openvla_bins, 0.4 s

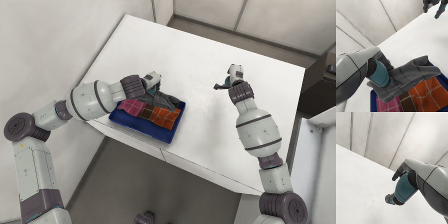R 314 -177 1002, -3 6 100, 36 -93 6, 37, tips 21 18 153, 22 98 155, 8 54 93. L -68 -110 984, 3 36 93, -39 86 -32, 12, tips 18 -35 154, 30 -66 156, 7 -69 158. Base. Camera 1847, -4 -36 -93

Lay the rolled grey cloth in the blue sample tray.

128 128 128 128 128 128 80 128 128 128 128 128 128 128 128 128 121 131 154 128 128 128 1 128 128 128 128 128 128 128 128 128 128 128 128
